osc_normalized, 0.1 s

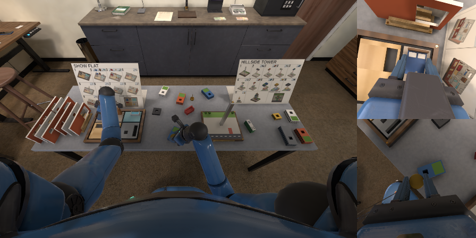R 411 24 110, 31 45 -84, 82 -57 0, 36. L 605 505 52, 0 53 -85, 100 0 0, 51. Base. Head 0 56. Camera 101 0 740, 56 0 -83, 0 -100 0

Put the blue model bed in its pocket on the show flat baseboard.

[0.000, 0.000, 0.000, 0.000, 0.000, 0.000, 0.44, 0.001, 0.001, -0.021, 0.000, 0.000, 0.000, 0.13, 0.000, 0.000, 0.000, 0.000, 0.000]
